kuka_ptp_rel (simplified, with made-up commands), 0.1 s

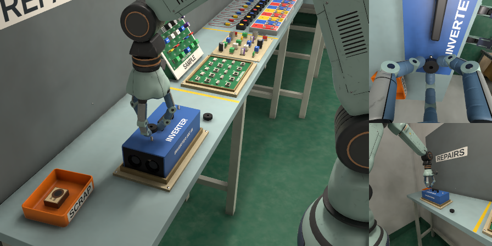R joints -6 6 108 -1 55 -151, 408 44 120, -1 0 -100, -93 38 1, 23, tips 0 -19 146, 17 10 146, -17 9 146. Torso joints 148. Base. Camera 48 700 613, 33 -77 -54, -92 -39 0

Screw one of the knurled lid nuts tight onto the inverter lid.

PTP_REL {A1 0.00, A2 0.18, A3 0.17, A4 -0.01, A5 -0.34, A6 0.01}
GRIP(8.2)
